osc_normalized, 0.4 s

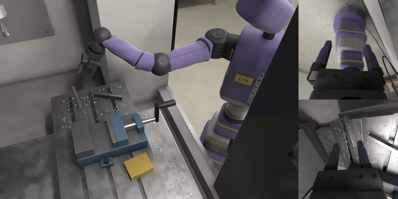R 316 -593 577, 22 -43 -88, -57 67 -47, 37. L 273 50 363, 0 0 -100, 0 -100 0, 68. Camera 861 -51 1210, -61 -29 -74, -44 90 0

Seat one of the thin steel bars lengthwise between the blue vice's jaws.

[0.297, -0.001, -0.339, -0.051, 0.017, 0.206, -0.09, 0.000, 0.000, 0.000, 0.000, 0.000, 0.000, -1.00]
